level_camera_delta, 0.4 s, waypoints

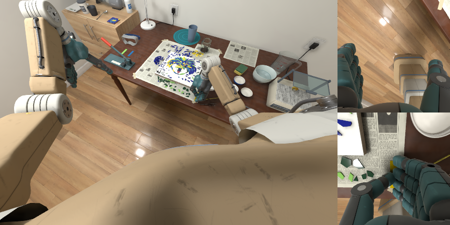R 212 671 478, -1 100 0, 89 1 -45, 0, tips 0 -9 179, 43 9 183, 14 9 183, -14 9 183, -43 8 183. L -426 459 462, 0 100 0, 95 0 31, 156, tips 0 97 180, 43 -93 183, 14 -93 183, -14 -93 183, -43 -93 183. Camera 702, 0 90 44, 100 0 0

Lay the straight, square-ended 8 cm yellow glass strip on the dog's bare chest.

R490458511500489500500t500525486i500490496m500489495r500489495l500490496 L500500500500500500500
